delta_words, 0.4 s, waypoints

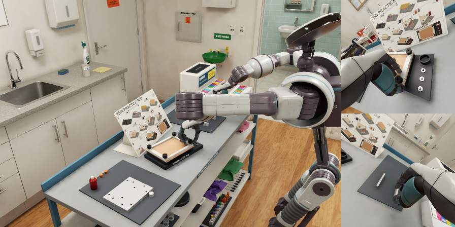R 314 859 1887, 0 100 -1, -83 0 56, 24, tips 21 35 153, 30 80 155, 6 80 154. L 87 933 1540, -1 100 0, 100 1 -8, 36, tips 21 -29 153, 34 -86 154, 9 -86 154. Base. Camera 1023, -1 44 90, 100 3 0

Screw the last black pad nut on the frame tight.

R right 0 open 1t500499500i500500500m500499500 L left 25 up 1 near 16 ccw 1 close 10t500500500i500500500m500500500 B500500500
